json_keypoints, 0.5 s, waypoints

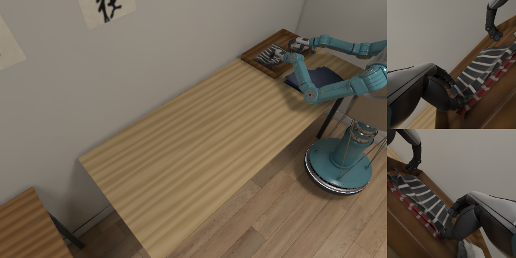R 687 -92 70, 43 7 -90, 89 16 43, 40, tips 15 19 124, 21 74 125, 4 75 125. L 697 106 68, 42 -8 -90, -89 15 -43, 38, tips 15 -20 124, 21 -73 126, 4 -73 126. Base. Camera -96 1525 1223, 48 -40 -78, -66 -75 -2
{"right": {"points": [636.3, -101.0, 178.4, 660.7, -96.9, 57.2, 714.2, -87.4, 83.3], "thumb": [14.6, 19.2, 124.2], "index": [21.1, 74.5, 125.2], "middle": [4.0, 74.5, 125.1]}, "left": {"points": [646.4, 114.8, 176.8, 671.2, 110.0, 55.9, 723.2, 101.0, 81.0], "thumb": [15.2, -20.0, 124.4], "index": [21.1, -73.3, 125.6], "middle": [3.9, -73.3, 125.6]}, "base": [0.0, 0.0, 0.000]}

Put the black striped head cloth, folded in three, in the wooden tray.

{"right": {"points": [626.7, -99.3, 233.6, 644.8, -96.0, 110.5, 704.3, -85.6, 137.3], "thumb": [15.5, 15.6, 124.2], "index": [21.1, 76.5, 125.2], "middle": [4.0, 77.5, 125.1]}, "left": {"points": [636.7, 113.2, 232.0, 654.1, 110.4, 108.8, 714.0, 99.9, 135.3], "thumb": [15.0, -15.8, 124.4], "index": [21.1, -77.8, 125.6], "middle": [3.8, -77.9, 125.7]}, "base": [0.0, 0.2, 0.000]}
